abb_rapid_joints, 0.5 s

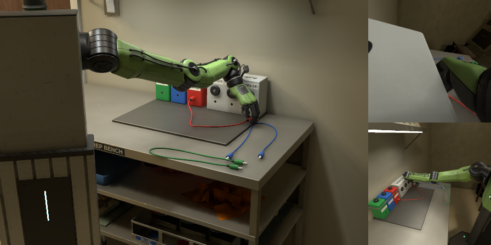R joints 43 53 33 -100 122, 344 -722 26, 7 -17 -98, -96 -28 -2, 15, tips 15 31 125, 24 62 126, 6 60 125, -10 40 66. Torso joints 626. Base. Camera -1318 -166 654, 92 -16 -35, -17 -98 0
MoveAbsJ [42.8,53.3,32.9,-100.5,121.5], vmax, fine, tool0;
g_MoveTo 14.6;
Set_thumb [14.9,31.2,124.7];
Set_index [23.8,61.5,125.5];
Set_middle [6.1,60.2,125.0];
Set_ring [-10.1,40.0,66.1];
Set_torso [626.0];
Set_base [0.0,0.0,0.0];

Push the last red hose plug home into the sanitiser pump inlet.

MoveAbsJ [43.1,53.1,32.3,-100.0,121.6], vmax, fine, tool0;
g_MoveTo 0.0;
Set_thumb [18.2,63.0,110.8];
Set_index [21.6,46.4,119.2];
Set_middle [5.3,47.2,118.1];
Set_ring [-10.1,40.0,61.9];
Set_base [0.1,0.0,0.0];
